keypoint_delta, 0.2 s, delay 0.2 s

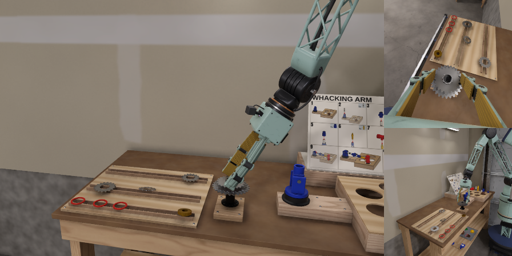R 125 403 886, -53 85 2, 4 0 100, 85. Base. Camera 519, 0 27 96, 100 -1 0

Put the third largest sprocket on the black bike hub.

R500505500500501488501500513 B500500500
